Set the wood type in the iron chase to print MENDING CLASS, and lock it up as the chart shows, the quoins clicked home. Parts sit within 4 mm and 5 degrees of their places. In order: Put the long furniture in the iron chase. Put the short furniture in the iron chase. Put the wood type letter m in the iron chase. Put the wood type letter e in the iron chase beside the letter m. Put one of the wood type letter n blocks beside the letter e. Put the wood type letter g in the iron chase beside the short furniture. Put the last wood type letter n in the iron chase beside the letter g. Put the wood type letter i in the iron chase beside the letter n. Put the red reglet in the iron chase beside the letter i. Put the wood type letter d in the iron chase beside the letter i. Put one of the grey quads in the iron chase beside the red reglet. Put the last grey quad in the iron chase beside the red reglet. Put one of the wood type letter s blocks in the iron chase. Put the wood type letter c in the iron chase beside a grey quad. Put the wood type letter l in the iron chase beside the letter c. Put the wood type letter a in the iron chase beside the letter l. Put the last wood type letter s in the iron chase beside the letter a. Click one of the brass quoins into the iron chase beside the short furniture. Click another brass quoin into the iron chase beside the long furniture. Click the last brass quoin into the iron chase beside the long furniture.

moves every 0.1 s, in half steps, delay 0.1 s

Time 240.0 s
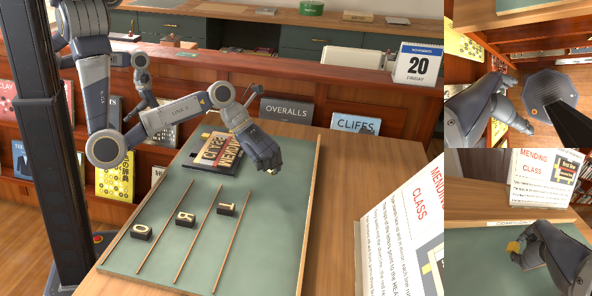C531 R537642464530590532572500430008t515532624i515565625m507545563r490542556l478541551e426623453 L432664561452583470417446484096t515512623i521394624m504394625r487393622l472396602e360604554

R498516492528484472500
R500530494516490484500
R500542498508496494500e491506542
R498542500502500498500
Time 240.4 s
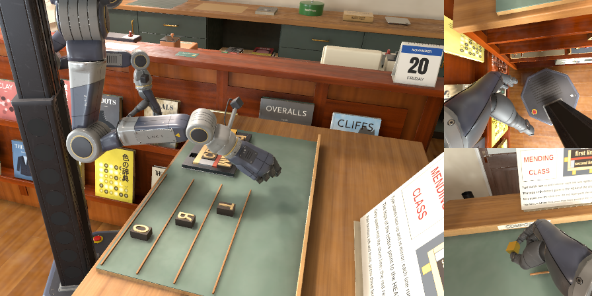C531 R538646463541576550579498439008t515532624i515565625m507545563r490542556l478541551e420626467 L432664561452583470417446484096t515512623i521394624m504394625r487393622l472396602e360603554

R496532502
R496520498
R498514500
R498508500
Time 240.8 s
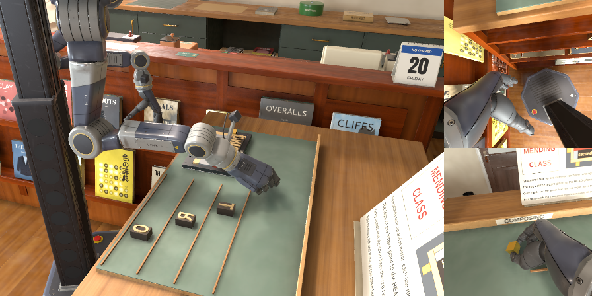C531 R538653463541576551579498439008t515532624i515565625m507545563r490542556l478541551e419626470 L432664561452583470417446484096t515512623i521394624m504394625r487393622l472396602e360603554

hold
hold
hold
R498500502t501509498i502490498
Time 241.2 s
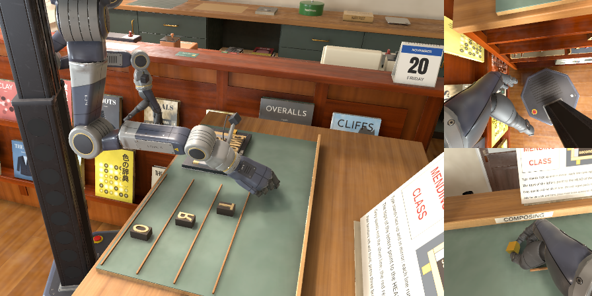C531 R538654463541576551579498439008t515532624i515565625m507545563r490542556l478541551e419626470 L432664561452583470417446484096t515512623i521394624m504394625r487393622l472396602e360603554

Rt500501500i500499500
Rt500499500i500501500
Rt500497500i500502500
Rt500496500i500503500
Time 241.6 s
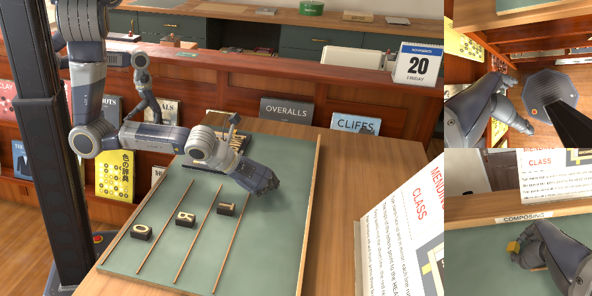C531 R537654463541576551579498439011t515530625i515567626m507545563r490542556l478541551e419626470 L432664561452583470417446484096t515512623i521394624m504394625r487393622l472396602e360603554

Rt500496500i500503500
R498490502i500503500
R498478500t500497500i500500499m500499505r500500503l500499501
R498468500t500497500i500499500m500498507r500499504l501498505
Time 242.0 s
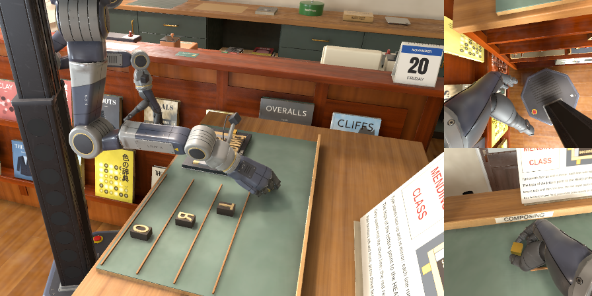C531 R537653463541576551579498439016t515526624i515571626m507545563r490542556l478541551e419626470 L432664561452583470417446484096t515512623i521394624m504394625r487393622l472396602e360603554

R498462502498500504500i500499500m500498508r500500505l500499504
R500460504482500518500m500500506r500499504l500499503
R502462506464500531500r499500503l500500502e553484405
R506472506455500535500m500500502
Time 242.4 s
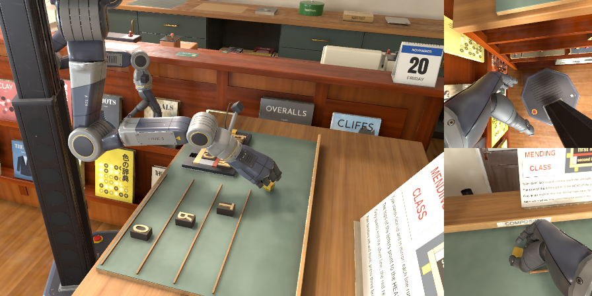C531 R537645463534584543579499439018t515524624i515570625m507543572r490542562l478540555e425624457 L432664561452583470417446484096t515512623i521394624m504394625r487393622l472396602e360603554

R506484506457500535500m500500502r500500502l500500502
R504492504474500522500r500500502
Rl500500502
Rr500499501
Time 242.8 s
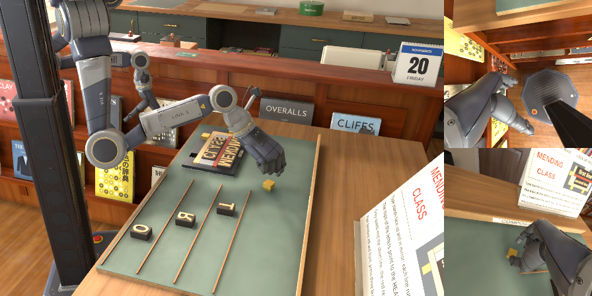C531 R538643463516597521579500439018t515524624i515570625m507543574r490542564l478540558e437619447 L432664561452583470417446484096t515512623i521394624m504394625r487393622l472396602e360603554

Rr500499501l501500501
R496498502498500500500i500501500l501500501
R500502502486498506500r500499501
R502506502474496514500
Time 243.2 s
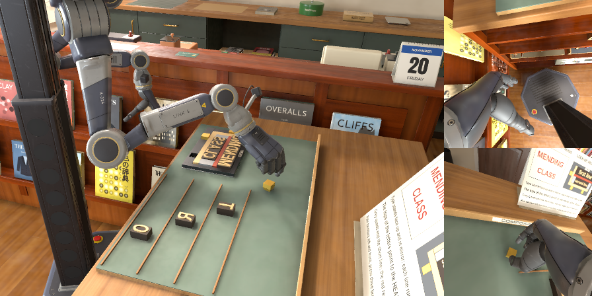C531 R538643463515597519579500439018t515524624i515570625m507543574r490541565l479539559e439619446 L432664561452583470417446484096t515512623i521394624m504394625r487393622l472396602e360603554

R504518500470498518500
R504526500472498516500
R500518502482498508500
hold
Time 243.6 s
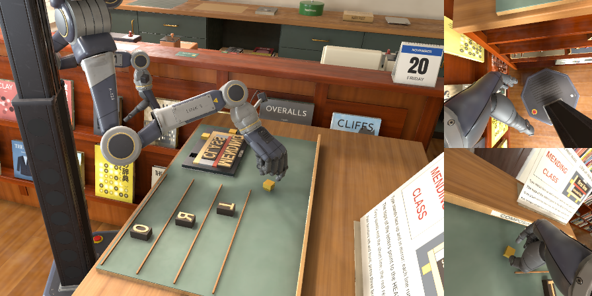C531 R538647462502600499581497441018t515524624i515571625m507543574r490540566l479539559e447616444 L432664561452583470417446484096t515512623i521394624m504394625r487393622l472396602e360603554

R496498500500500500500
hold
R498500500
R498510504
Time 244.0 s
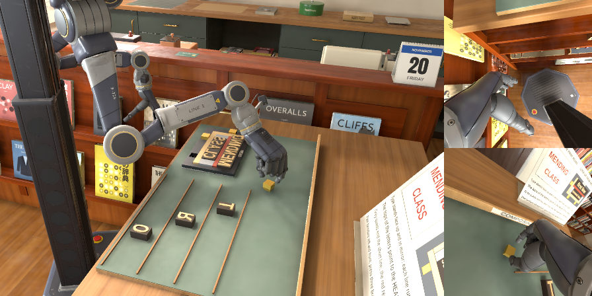C531 R538647462502600498581497441018t515524624i515571625m507543574r490540566l479539559e447616444 L432664561452583470417446484096t515512623i521394624m504394625r487393622l472396602e360603554

R496520504
R496520502
R496514500
R496506502502500500500
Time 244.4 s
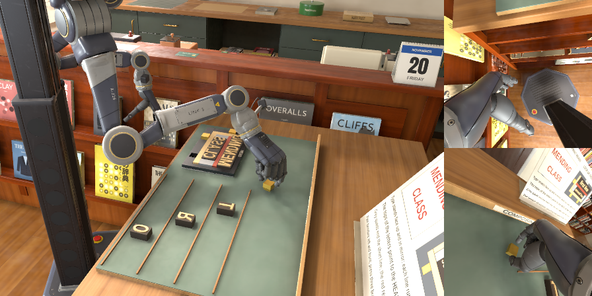C531 R538651463502600498581497441018t515524624i515571625m507543574r490540566l479539559e445617446 L432664561452583470417446484096t515512623i521394624m504394625r487393622l472396602e360603554

hold
hold
Rt500505500i500496500
R498500500i500495500
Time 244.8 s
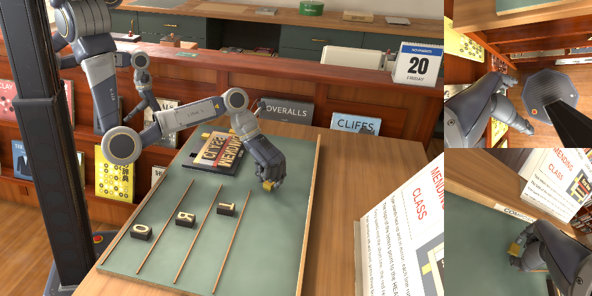C531 R538652463502600499581498441017t515524624i515570625m507543574r490540566l479539559e445617446 L432664561452583470417446484096t515512623i521394624m504394625r487393622l472396602e360603554

Rt500505500i500495500e502496494
Rt500505500i500495500
R498498500t500504500i500494500
Rt500501500i500498500
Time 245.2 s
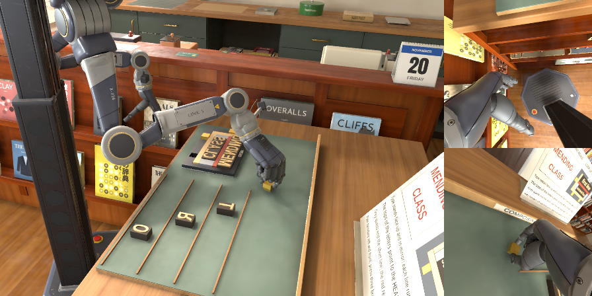C531 R538652463502600499581498441010t515529625i515565626m507543574r490540566l479539559e445617445 L432664561452583470417446484096t515512623i521394624m504394625r487393622l472396602e360603554

Rt501513496i502486496m500501499r500500499l500500499
Rt503527490i505474489m500500497r500500497l500500497
R498498500t505535484i507466483
R498490502t504534484m500500497r500500497
R498478502t505535484i503466483m500500497r500500497l501501498
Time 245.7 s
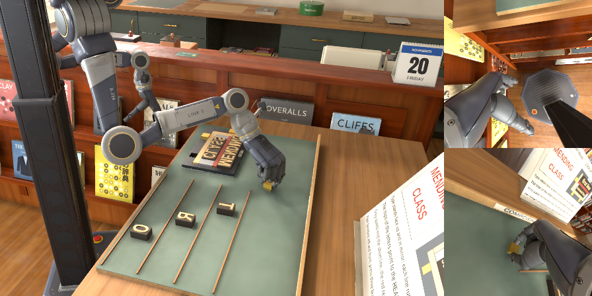C531 R538652463502600499581498441007t514531624i517563625m507543571r490540563l478540557e445616445 L432664561452583470417446484096t515512623i521394624m504394625r487393622l472396602e360603554

R498468502m500500497l501501498
R496460502500498500500m500500497r500500497l501501498
R488462506500490500500
R476470514500476500500t506535483i506466483m500500497r500501497l500500498
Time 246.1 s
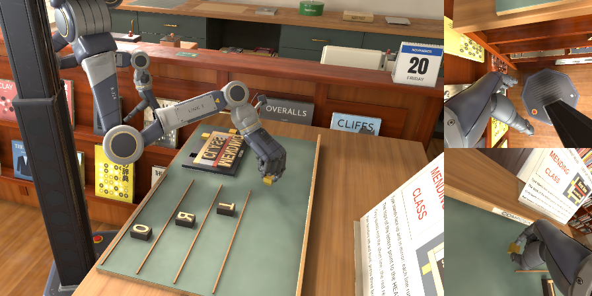C531 R537645463502600499582498442007t514531624i516563625m507543568r490540560l479541555e446616444 L432664561452583470417446484096t515512623i521394624m504394625r487393622l472396602e360603554

R454480529500456500500e450512493
R437484541500436500500m500500497r500501498l500500498e426518497
R427486547500426500500e416518503
R425488549500424500500e422508499
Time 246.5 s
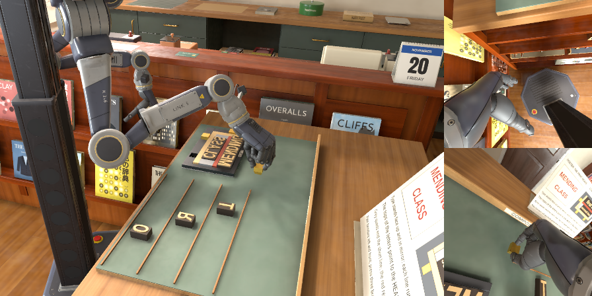C531 R527641470502600499597498477007t515531624i515563625m507543565r490541558l479541552e432619444 L432664561452583470417446484096t515512623i521394624m504394625r487393622l472396602e359603554

R425492549500422500500m500501499r500501499l500501499e434496481
R425496549500422500500e447482459
R425500549500422500500e461468443
R425502549500422502500r499501499e475458436
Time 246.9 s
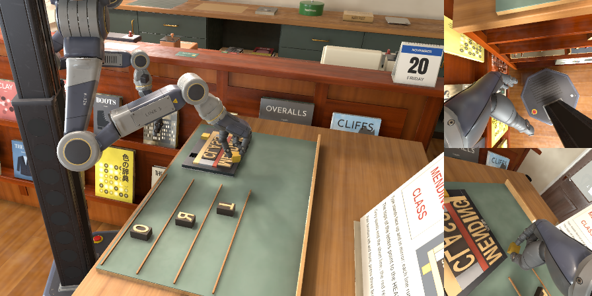C531 R511640481503600500594497535008t515531624i515563625m507544563r490542557l478542551e419616436 L432664561452583470417446484096t515512623i521394624m504394625r487393622l472396602e360604554

R425502547502422502500e497440418
R425504547502422502500e515436418
R425508547500424502500
R431512545500430502500
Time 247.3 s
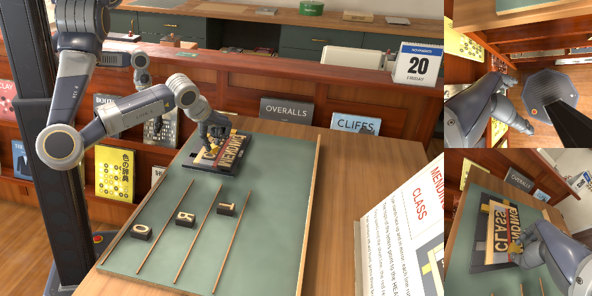C531 R495640491503600502558497581008t515531624i515563625m507544563r490542556l478542551e420604421 L432664561452583470417446484096t515512623i521394624m504394625r487393622l472396602e360604554

R449516533500448502500
R468520520500466502500
R484514510500484502500
hold
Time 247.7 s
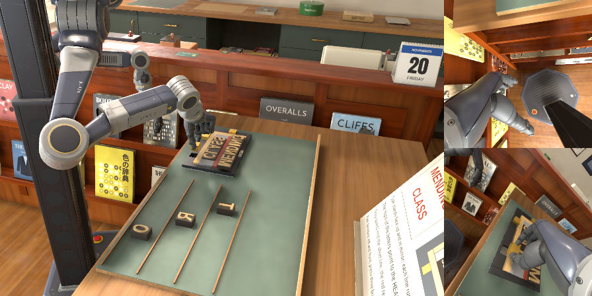C531 R485644498501600502527497596008t515531624i515563625m507544563r490542556l478542551e424602419 L432664561452583470417446484096t515512623i521394624m504394625r487393622l472396602e360604554

hold
hold
R498510502
R496518502500500502500
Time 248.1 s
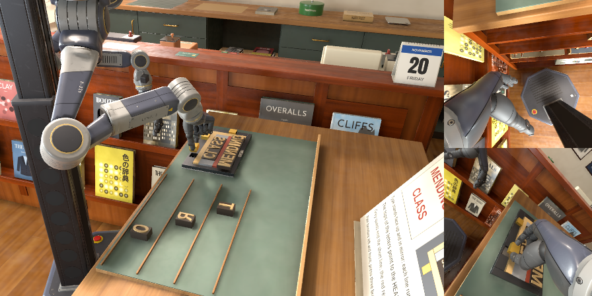C531 R485645498501600503527497596008t515531624i515563625m507544563r490542556l478542551e424602419 L432664561452583470417446484096t515512623i521394624m504394625r487393622l472396602e360604554

R496518502
R498516500
R498514500500502500500
R500514500
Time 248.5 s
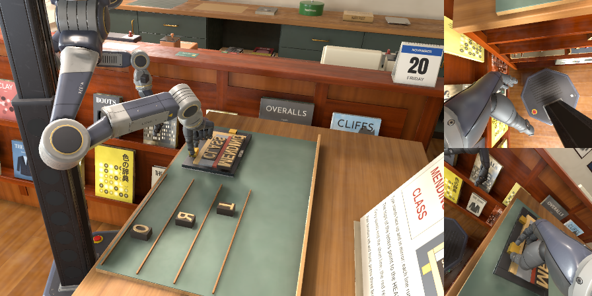C531 R484649498500600503527497596008t515531624i515563625m507544563r490542556l478542551e423602420 L432664561452583470417446484096t515512623i521394624m504394625r487393622l472396602e360604554

R500514500
R498514502
R498514502
R498520500
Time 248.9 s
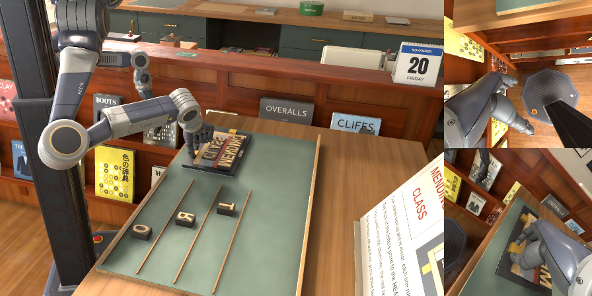C531 R485651498500600503528497596008t515531624i515563625m507544563r490542556l478542551e423603420 L431664561452583470417446484096t515512623i521394624m504394625r487393622l472396602e360603554

R498522500
R498524500e506494494
hold
R498522500
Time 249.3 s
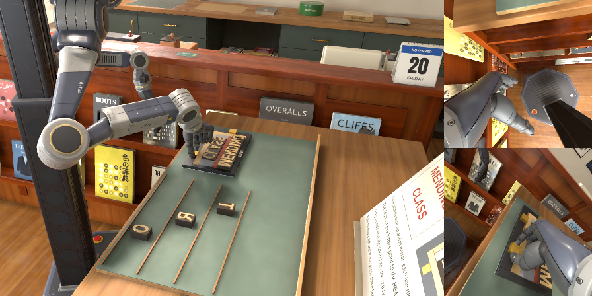C531 R485652498500600503528497596008t515531623i515563625m507544563r490542556l478542551e424601419 L431664561452583470417446484096t515512623i521394624m504394625r487393622l472396602e360603554

R498514500e502494496
R498506500e508488490
R498500500e506490492
R498496500
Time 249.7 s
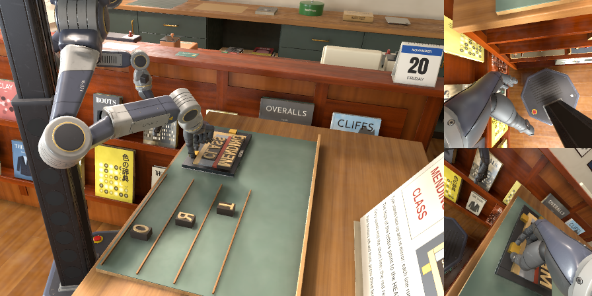C531 R485651498500600503527498596008t515531624i515563625m507544563r490542556l478542551e425600417 L432664561452583470417446484096t515512623i521394624m504394625r487393622l472396602e360604554

R498494500
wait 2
R498498500t503527490i505473489
Rt501510497i502490497
Rt500499500i500501500
Rt500498500i500502500
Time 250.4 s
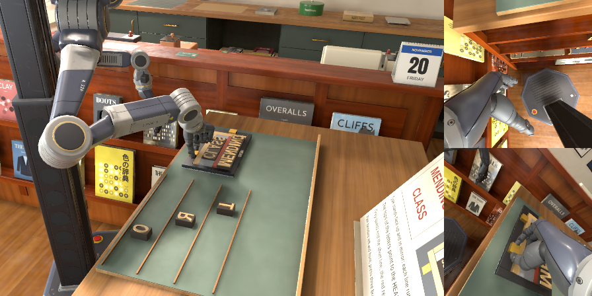C531 R485651498500600503527497596009t515530624i515565625m507544563r490542556l478542551e425600417 L432664561452583470417446484096t515512623i521394624m504394625r487393622l472396602e360603554

Rt500497500i500503500
R498498502t500496500i500503500
R498496502t500488500i500512500m500499505r500500503l500499501
R498494502t501481501i500518500m500498507r500499504l501498505
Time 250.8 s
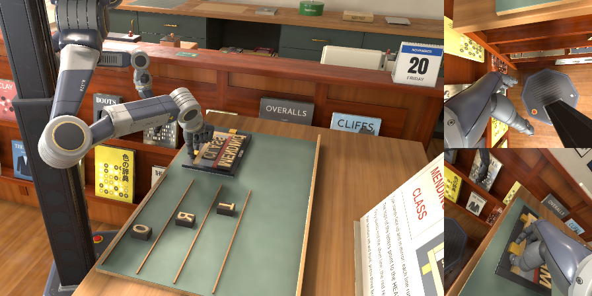C531 R485651498500600503527497596017t515525624i515570626m507544564r490542557l478542551e425599417 L432664561452583470417446484096t515512623i521394624m504394625r487393622l472396602e360603554

R498486500i500514500m499498507r500500505l500499504
R498472500m499500506r500500504l500499503
R494452502t500497500r500500504l500500502
R490432504m500501503r500500502
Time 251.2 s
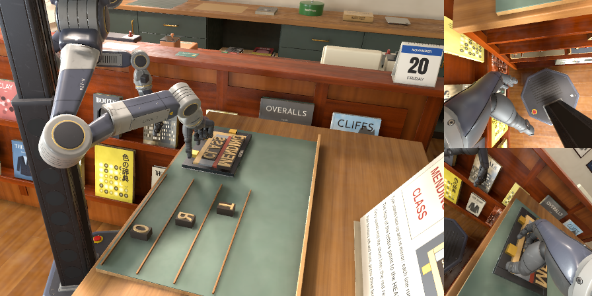C531 R484644498500600503527497596039t515509625i515584626m506543573r490542562l478540556e426598416 L432664561452583470417446484096t515512623i521394624m504394625r487393622l472396602e360603554

R482420506r500500502l501500502
R474418508r500500502
R470428508l500500502
R470442508r500499501
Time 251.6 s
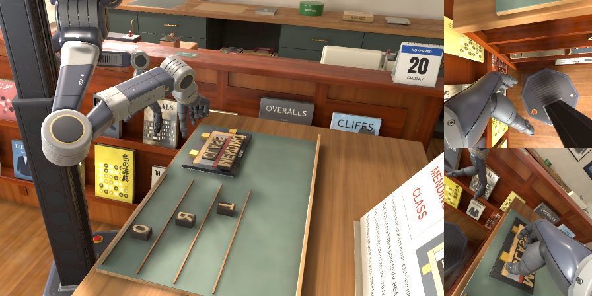C531 R479627499500600503527497596040t515509625i515584626m506543574r490542565l478540558e428594413 L432664561452583470417446484096t515512623i521394624m504394625r487393622l472396602e360603554

R476460508r500499501l500500501
R484476506
R492488502
Rl501499501
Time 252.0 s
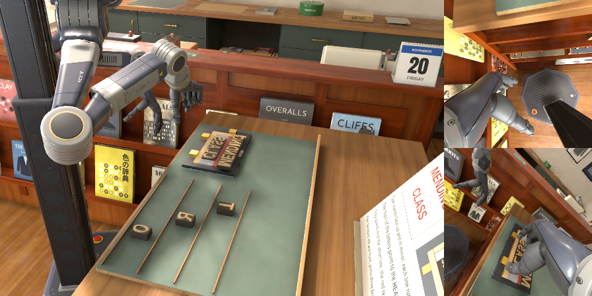C531 R476621500500600503527497596040t515509625i515584626m506543574r490541566l478540559e429593413 L432664561452583470417446484096t515512623i521394624m504394625r487393622l472396602e360603554

hold
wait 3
R500500504
hold
hold
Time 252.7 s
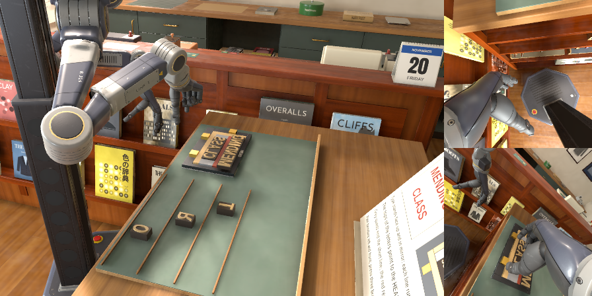C531 R476621500500600503527497596040t515509625i515584626m506543574r490541566l479539560e430593413 L432664561452583470417446484096t515512623i521394624m504394625r487393622l472396602e360603554

hold
hold
hold
hold
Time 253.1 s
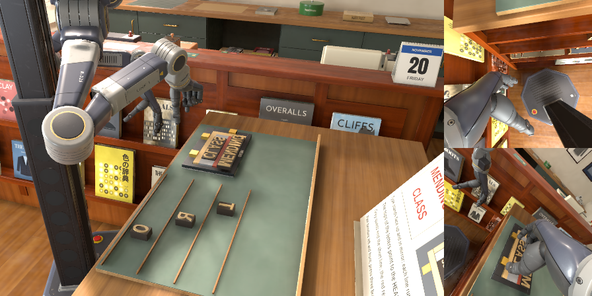C531 R476621500500600503527497596040t515509625i515584626m506543574r490541566l479539560e430593413 L432664561452583470417446484096t515512623i521394624m504394625r487393622l472396602e360603554

hold
hold
hold
hold
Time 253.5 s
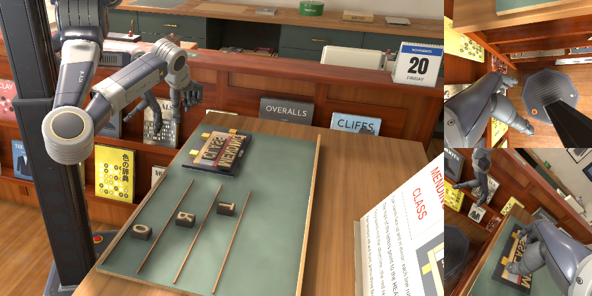C531 R476621500500600503527497596040t515509625i515584626m506543574r490541566l479539560e430593413 L432664561452583470417446484096t515512623i521394624m504394625r487393622l472396602e360603554

done
